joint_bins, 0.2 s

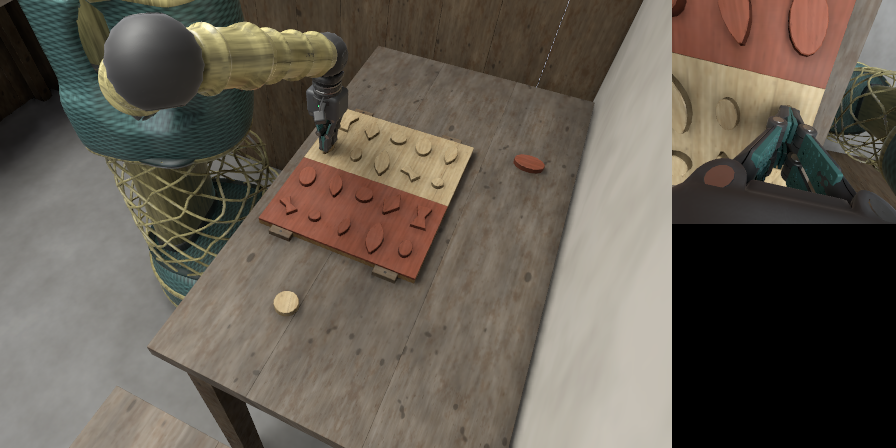R joints 137 38 51 140 -70 -60 6, 457 -99 43, 0 0 -100, -98 20 -1, 0. Torso joints 476. Base. Camera 754 -955 852, -19 59 -78, 95 31 0

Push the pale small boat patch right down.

128 129 130 128 129 126 127 0 128 128 128 128
